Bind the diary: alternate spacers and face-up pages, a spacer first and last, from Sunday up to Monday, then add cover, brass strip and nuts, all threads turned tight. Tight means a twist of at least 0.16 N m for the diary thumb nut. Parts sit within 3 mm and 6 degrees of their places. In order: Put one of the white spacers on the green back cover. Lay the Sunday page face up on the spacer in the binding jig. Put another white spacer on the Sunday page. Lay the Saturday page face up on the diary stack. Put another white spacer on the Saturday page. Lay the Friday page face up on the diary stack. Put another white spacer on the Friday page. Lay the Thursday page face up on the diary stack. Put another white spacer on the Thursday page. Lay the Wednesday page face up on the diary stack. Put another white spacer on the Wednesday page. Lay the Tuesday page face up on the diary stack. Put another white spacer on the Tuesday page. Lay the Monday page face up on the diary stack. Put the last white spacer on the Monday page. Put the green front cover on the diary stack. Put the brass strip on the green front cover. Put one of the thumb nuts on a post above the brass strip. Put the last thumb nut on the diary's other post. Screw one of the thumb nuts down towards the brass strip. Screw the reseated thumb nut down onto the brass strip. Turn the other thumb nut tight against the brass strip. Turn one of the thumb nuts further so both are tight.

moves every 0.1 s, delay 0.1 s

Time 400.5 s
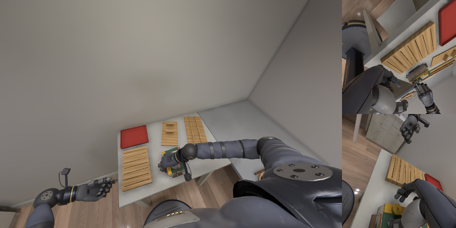C547 R498674304500600500400500499042t517515625i524572625m506572625r490540566l479539559e598603300 L431654285593483531484401494019t515477624i515429625m507457574r490460566l479461559e415625195

hold
R501499500t500501500
R500493500
R500486500500498500500
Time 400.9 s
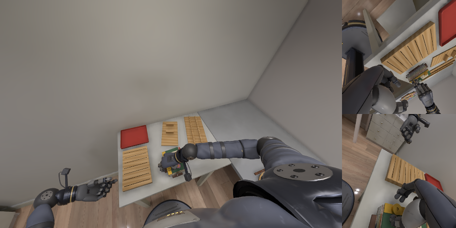C547 R498674304500600500400500499036t515521624i524572625m506572625r490540566l479539559e598603301 L431654285593483531484401494019t515477624i515429625m507457574r490460566l479461559e415625195

R500487500500489500500
R500493500500479500500
R500498501500469500500
R500499501499463500500
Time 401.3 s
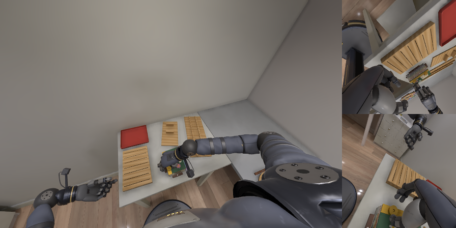C547 R498669304500600500401500483036t515521624i524572625m506572625r490540566l479539559e597599306 L431654285593483531484401494019t515477624i515429625m507457574r490460566l479461559e415625195

R500499502499460500500
R500499501500459500500
R500500500500459500500
R500500500500460500500
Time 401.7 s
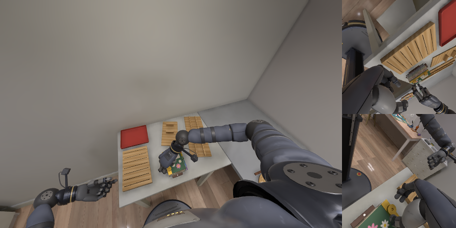C547 R498669304500600500426501433036t515521624i524572625m506572625r490540566l479539559e588594315 L431654285593483531484401494019t515477624i515429625m507457574r490460566l479461559e415625195

R499500500499462500500
R499500501499465500500
R500500501500473500500
R501500500500481499500
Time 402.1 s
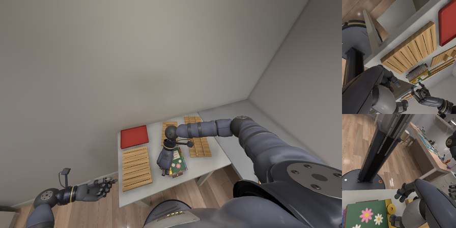C547 R498669304500600500474500404036t515521624i524572625m506572625r490540566l479539559e574595321 L431654285593483531484401494019t515477624i515429625m507457574r490460566l479461559e415625195

R500500500500490499500
R500500500
hold
hold
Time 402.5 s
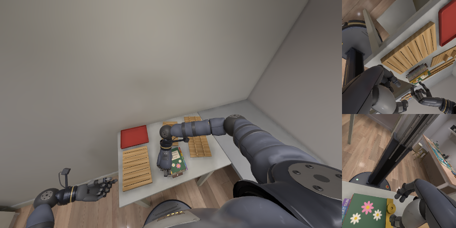C547 R498669304501600499491500400036t515521624i524572625m506572625r490540566l479539559e569595322 L431654285593483531484401494019t515477624i515429625m507457574r490460566l479461559e415625195

R501505500
R501510500
R501512499
R501511499
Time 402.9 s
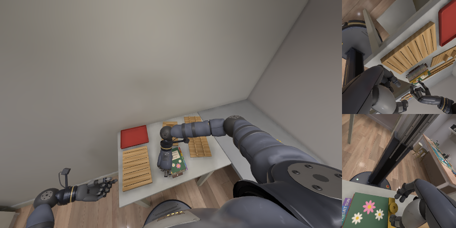C547 R498672305501600500491500400036t515521624i524572625m506572625r490540566l479539559e569596321 L431654285593483531484401494019t515477624i515429625m507457574r490460566l479461559e415625195

hold
R500502500t500504500i500496500m500496500
Rt500505500i500495500
Rt500505500m500495500
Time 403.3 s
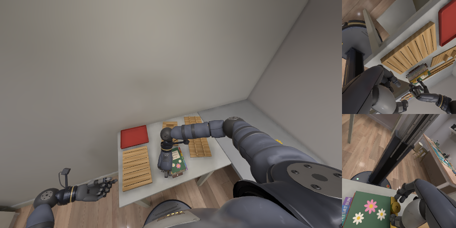C547 R499674304501600500491500400032t515523624i524570625m506570625r490540566l479539559e568597321 L431654285593483531484401494019t515477624i515429625m507457574r490460566l479461559e415625195

Rt500505500i499495500m500495500
Rt500504500i500495500m500495500
Rt500505500i500495500m500495500
Rt500499500i500495500m500495500
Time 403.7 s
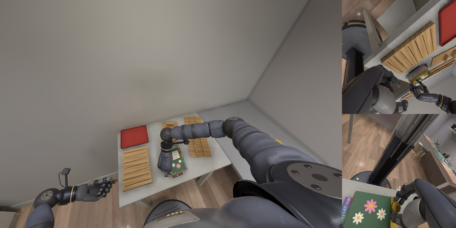C547 R499674304501600500491500400021t515528625i524564625m506564625r490540566l479539559e568597321 L431654285593483531484401494019t515477624i515429625m507457574r490460566l479461559e415625195

Ri499500500m500495500
Rt501514496i499494498m500496498r500500499
Rt503528491i498489496m499491495r500500497l500500498
R500500501501502500500t503529490i498488496m499491495e502497501
R500500500501515500500t502524491r500500497l501500497e514497498
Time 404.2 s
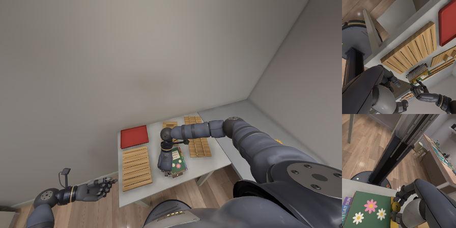C547 R499674304501600500491500400017t515530624i524562625m506561625r490540565l479539558e568597321 L431654285593483531484401494019t515477624i515429625m507457574r490460566l479461559e415625195

R500500499500530501500r500500497
R501499499500537501500t504525491i498487496m500489495r500500497l501501498
R501499499500538500500t507528489i498485495m500487494r500500497l500500498
R500500499500538500500t511531487i497485494m499485493r500500497l500500498
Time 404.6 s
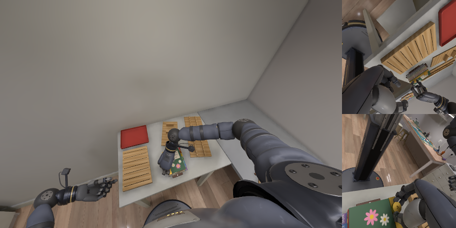C547 R499674304501600500450500413015t509531623i524561625m506562625r490540561l479540555e578597318 L431654285593483531484401494019t515477624i515429625m507457574r490460566l479461559e415625195

R500499499500538500500t514532486l500500498e529497487
R500499499501538500500t517532486i497488495m499484492r500501498l500501498
R500499499501538501500t521531487m500483492r500501498
R500499498500538501500
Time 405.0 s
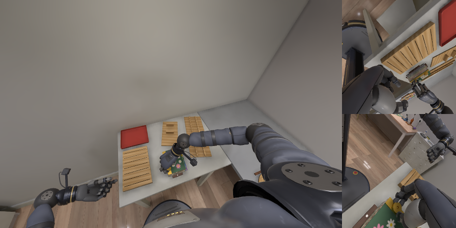C547 R499675304501600500412501452011t502534622i524559624m506561624r490540558l479540552e590597312 L431654285593483531484402494019t515477624i515429625m507457574r490460566l479461559e416625195

R500499498500536500500t524530488i497487495r499501499l500501499
R501499498501523500500t515529489i496485495
R501501497501509500500t511525489i496482493m499495498r500501499
Rt506520490i497485494m499493498r500501499
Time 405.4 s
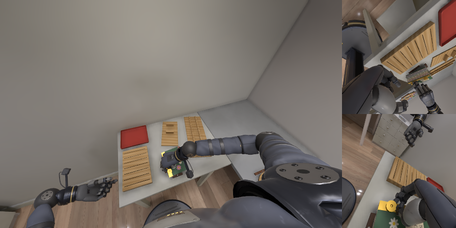C547 R498674304500600500400500491000t512545620i523558625m506552620r490541557l478541551e597600304 L431654285593483531484401494019t515477624i515429625m507457574r490460566l479461559e415625195

Rt507520490i498484494r500502499
Rt507521490m500492497
Rt507522489m500491496
Rt506520490i497486494m500493497
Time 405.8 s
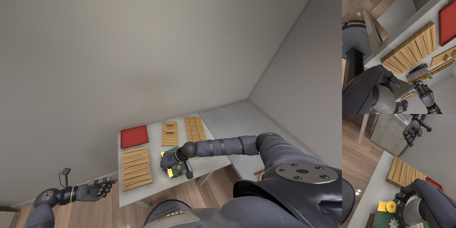C547 R498673304499600500400499492000t512544621i525556625m506552621r490543556l478541551e597601303 L431654285593483531484402494019t515477624i515429625m507457574r490460566l479461559e416625195

Rt504506497i498496497m500502500r500498502l500500501
Rt503487502i499509500m501514503r500498506l501498506
Rt502478504i500515501m501520504l501498507
R502503497t503476504i500515501m500520504r500499504
Rt505478503i499508501m500519505r500500502l500500503
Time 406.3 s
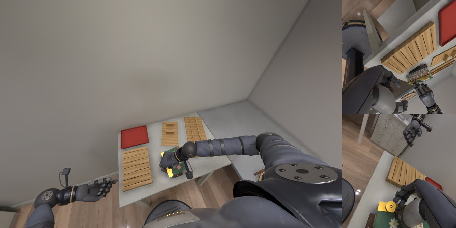C547 R498673304499600501400499492010t512536622i524565625m507559621r490541561l479540556e597601303 L431654285593483531484401494019t515477624i515429625m507457574r490460566l479461559e416625195

Rt505487500i499502500m499510502r500500502
Rt501497500m499500500r500500502
Rt499504500m500496500r500500502
Rt498506500m500496500r500500502
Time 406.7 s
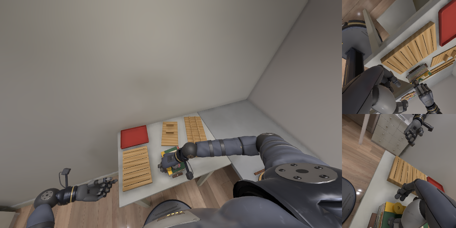C547 R498674304500600500400500492044t517515624i524572625m506576626r490540564l479539559e597601303 L431654285593483531484402494019t515477624i515429625m507457574r490460566l479461559e416625195

Rt499506500
Rt499504500
Rt499503500
R500497500
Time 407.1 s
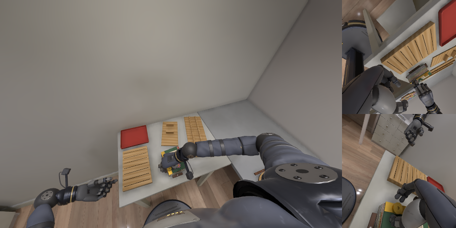C547 R498674304500600500400500491036t515521624i523572625m506572626r490540566l479540559e597601303 L431654285593483531484401494019t515477624i515429625m507457574r490460566l479461559e415625195

R500491500
R500487500500497500500t500499500
R500489500500489500500
R500494501500479500500
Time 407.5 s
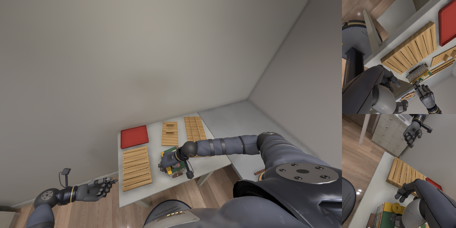C547 R498671304500600500401500490035t514523624i523572625m506572626r490540566l479540559e598599304 L431654285593483531484401494019t515477624i515429625m507457574r490460566l479461559e415625195

R499497502499471500500t501499500
R499499502499465500500
R499500501500463500500
R500500500500463500500
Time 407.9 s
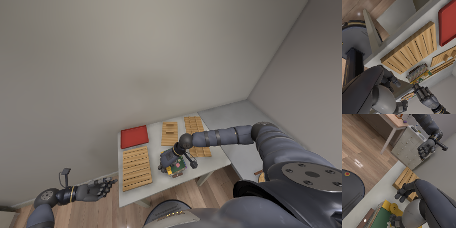C547 R498669304500600500412500452036t515521624i523572625m506572626r490540566l479540559e592594313 L431654285593483531484401494019t515477624i515429625m507457574r490460566l479461559e415625195

R500499500500465500500
R499499501500470500500
R499500501500478500500
R500500501500486500500
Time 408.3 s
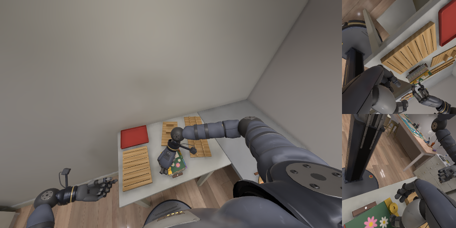C547 R498669305500600500446500416036t515521624i523572625m506572626r490540566l479540559e581594319 L431654285593483531484401494019t515477624i515429625m507457574r490460566l479461559e415625195

hold
R500500500500498499500
hold
R500500500
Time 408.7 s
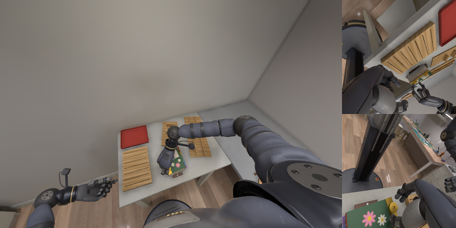C547 R498669305500600500458500409036t515521624i523572625m506572626r490540566l479540559e578594320 L431654285593483531484401494019t515477624i515429625m507457574r490460566l479461559e415625195

R500502500
R499506498
R498510497
R498512497
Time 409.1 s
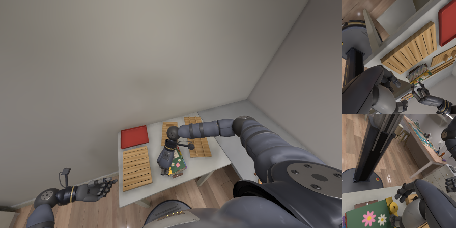C547 R498670304501600500458500409036t515521624i523572625m506572626r490540566l479540559e577595320 L431654285593483531484401494019t515477624i515429625m507457574r490460566l479461559e416625195

R498510498
hold
R499502500t499505500i500495500m500494500
Rt499505500
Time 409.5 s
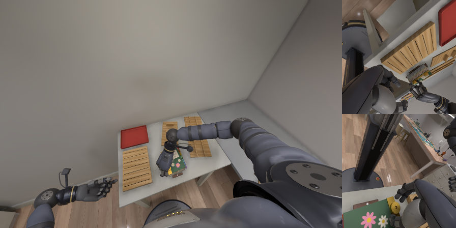C547 R497674304501600500458501409036t516521624i523572625m506572626r490540566l479540559e576597319 L431654285593483531484401494019t515477624i515429625m507457574r490460566l479461559e415625195

Ri500495500m500494500
R500502499t499506500i500495500m500494500
Ri500495500m500494500
Rt499507500i500495500m500494500
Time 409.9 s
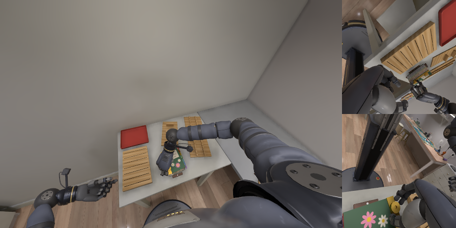C547 R497674304501600501458501409028t516523625i524566625m506565626r490540566l479540559e575596319 L431654285593483531484401494019t515477624i515429625m507457574r490460566l479461559e415625195

Rt498508499i500499499m500494499
Rt498510499m500494500
Rt498505499i500499500m500495500
Ri500499500m500495500
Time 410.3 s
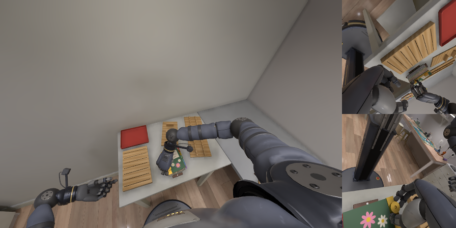C547 R497674304501600501458501409022t517524626i524566625m506557625r490540566l479540559e576596319 L431654285593483531484401494019t515477624i515429625m507457574r490460566l479461559e415625195

Rt499510498m500498499
R500502499t500523494i499492498m500493496r500500498l500500499
Rt502535487i498486495m499488492r500500497l500500497
Rt502539484i498484494m499486491r500500497
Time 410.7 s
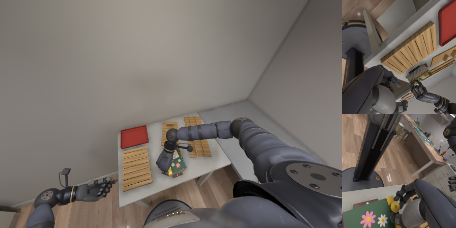C547 R497674304501600501457501410017t518527625i524565625m506553625r490540565l479540559e576596319 L431654285593483531484401494019t515477624i515429625m507457574r490460566l479461559e415625195

R500501498499505501500r500500497l501501498
R500501498499516500500m501486492r500500497l501501498
R500501498500526500500m504488493r500500497l501501498
R501501497500531500500r500500497l500500498
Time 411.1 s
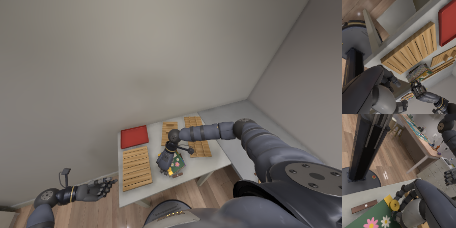C547 R497674304501600500444501417012t515531624i524562624m503553624r490540561l479541555e578597318 L431654285593483531484402494019t515477624i515429625m507457574r490460566l479461559e416625195

R502501497500532500500t505532486i498489496m501485491l500500498e525499489
R502501497499532500500t504532486i498489496m499485492r500501497l500500498
R502502497499531500500
R502502497500531500500l500501498
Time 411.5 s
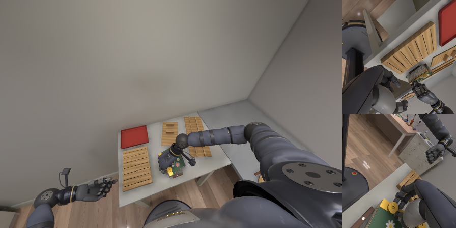C547 R496674304500600500413500451009t508532623i523557623m502555624r490541558l479541553e588596314 L431654285593483531484402494019t515477624i515429625m507457574r490460566l479461559e416625195

R501502497500532500500
R501502497500533500500r499501499
R501502497500528500500
R502502498500516499500
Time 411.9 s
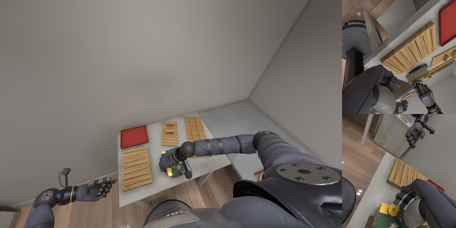C547 R496673303500600501400500493006t504533622i522553621m501556625r490542556l478542551e595600305 L431654285593483531484401494019t515477624i515429625m507457574r490460566l479461559e416625195

R503503499499506499500t514525491i500501500m504486493r500501500
R503503500t514519495i500504502m504488495l500500501
Rt513514497i500506503m504491496r500500501
Rt511511498i501506503m502492497r500499502l501499502
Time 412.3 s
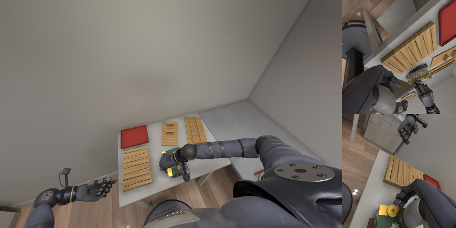C547 R496673304499600500400499501007t505533623i522555622m505557625r490543556l478542551e597603301 L431654285593483531484401494019t515477624i515429625m507457574r490460566l479461559e416625195

Rt510509498i501505501m500494497l501499502
Rt508501500i501507501m499503499r500500503l501498503
Rt508492501i501511501m500512500r500499503l501498503
Rt508488502i500511502m500515501r500497504l500499506
